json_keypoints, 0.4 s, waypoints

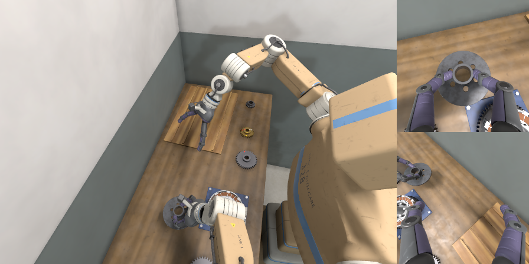R 512 -200 221, 50 40 -77, 63 -78 0, 126, tips 0 -82 141, 0 82 142. L 507 69 108, 61 -20 -76, -32 -95 0, 35, tips 0 26 146, 0 -26 146. Base. Camera 360 302 896, 14 -60 -79, -99 -16 -5
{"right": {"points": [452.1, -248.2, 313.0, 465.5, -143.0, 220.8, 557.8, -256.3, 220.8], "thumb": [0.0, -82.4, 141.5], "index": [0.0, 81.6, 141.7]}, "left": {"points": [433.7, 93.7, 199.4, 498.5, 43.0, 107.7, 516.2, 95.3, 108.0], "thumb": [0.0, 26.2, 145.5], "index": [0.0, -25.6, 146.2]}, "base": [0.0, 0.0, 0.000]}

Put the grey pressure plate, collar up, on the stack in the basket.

{"right": {"points": [452.2, -248.2, 313.0, 465.5, -143.1, 220.7, 557.8, -256.3, 220.7], "thumb": [0.0, -82.2, 141.3], "index": [0.0, 81.6, 141.8]}, "left": {"points": [304.4, 76.0, 216.1, 348.6, 9.6, 124.1, 375.5, 40.0, 124.1], "thumb": [0.0, 2.8, 136.7], "index": [0.0, 7.3, 132.2]}, "base": [0.1, 0.1, 0.000]}
